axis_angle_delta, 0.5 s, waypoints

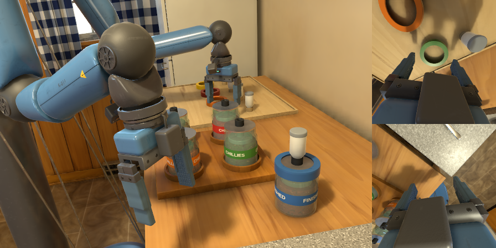R 371 -430 125, 11 -8 -99, -60 -80 0, 94. L 544 161 60, -1 -1 -100, 80 -60 0, 93. Base. Camera 416 -826 410, -1 92 -39, 99 -4 -10

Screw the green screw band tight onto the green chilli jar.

right position: -0.1 0.0 0.0
left position: 0.2 0.0 -3.2; rotation: 0.47 -0.30 0.83 1.2
base: 0.0 0.0 0.0
